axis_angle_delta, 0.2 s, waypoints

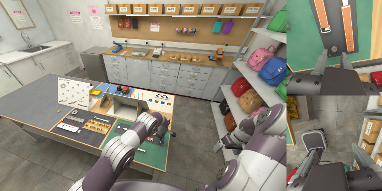R 323 -434 253, 0 0 -100, 0 -100 0, 94. L 479 -102 55, 0 1 -100, 81 -59 -1, 36. Base. Camera 28 3 875, 77 6 -64, 7 -100 0

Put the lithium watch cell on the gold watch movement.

right position: 0.0 0.0 0.0; rotation: 0.28 0.96 0.01 0.1
left position: 0.0 -0.1 -0.9; rotation: -1.00 0.05 0.00 0.4
base: 0.0 0.0 0.0
